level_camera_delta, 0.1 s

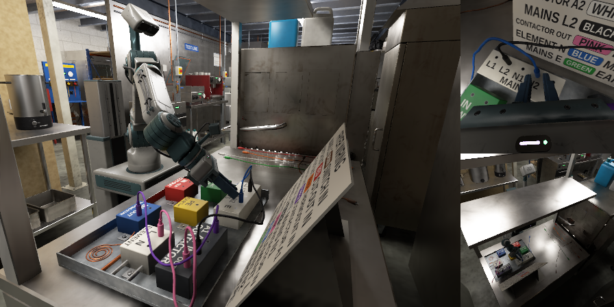R 8 265 578, 72 70 7, 11 -1 -99, 20. Base. Camera 356, 0 28 96, 100 -1 0

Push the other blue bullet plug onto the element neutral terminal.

R479463505507501507500 B500500500
